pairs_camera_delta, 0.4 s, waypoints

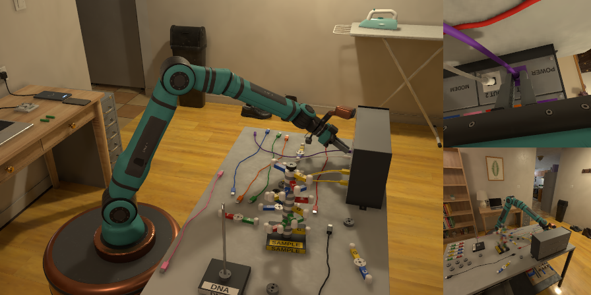R 511 6 1699, 80 60 4, 32 -47 83, 11. Base. Camera 897, -2 -87 -49

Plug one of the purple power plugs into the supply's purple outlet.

position x=-2 y=-1 z=+0 rotation rx=-0.4 ry=+0.1 rz=-0.4 grip=+13 | base forward=+0 left=+0 turn_left=+0.0
